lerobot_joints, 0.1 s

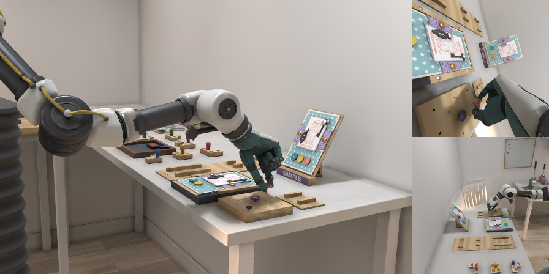R joints 23 38 76 34 -56 -35, 548 -550 56, 13 -41 -90, 95 31 0, 10, tips 15 29 124, 16 63 125, 7 44 71, -10 40 63, -21 39 57. Torso joints 354. Base. Camera -246 -1261 379, 64 74 -20, 76 -65 1
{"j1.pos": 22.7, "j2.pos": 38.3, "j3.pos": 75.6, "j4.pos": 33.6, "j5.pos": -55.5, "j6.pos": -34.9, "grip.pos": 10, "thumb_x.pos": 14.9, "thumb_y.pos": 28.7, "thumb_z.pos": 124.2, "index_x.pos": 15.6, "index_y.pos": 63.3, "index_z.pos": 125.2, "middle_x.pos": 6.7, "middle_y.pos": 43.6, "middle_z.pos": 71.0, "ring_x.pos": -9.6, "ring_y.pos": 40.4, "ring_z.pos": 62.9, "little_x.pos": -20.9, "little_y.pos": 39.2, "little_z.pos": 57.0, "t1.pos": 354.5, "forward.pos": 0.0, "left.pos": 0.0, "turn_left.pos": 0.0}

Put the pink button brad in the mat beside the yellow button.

{"j1.pos": 16.6, "j2.pos": 37.9, "j3.pos": 86.4, "j4.pos": 28.9, "j5.pos": -58.8, "j6.pos": -26.2, "grip.pos": 0, "thumb_x.pos": 15.8, "thumb_y.pos": 31.4, "thumb_z.pos": 124.0, "index_x.pos": 16.0, "index_y.pos": 60.2, "index_z.pos": 124.4, "middle_x.pos": 6.6, "middle_y.pos": 43.5, "middle_z.pos": 70.8, "ring_x.pos": -9.6, "ring_y.pos": 40.5, "ring_z.pos": 62.8, "little_x.pos": -20.5, "little_y.pos": 39.2, "little_z.pos": 56.8, "t1.pos": 354.4, "forward.pos": -0.1, "left.pos": 0.1, "turn_left.pos": 0.0}
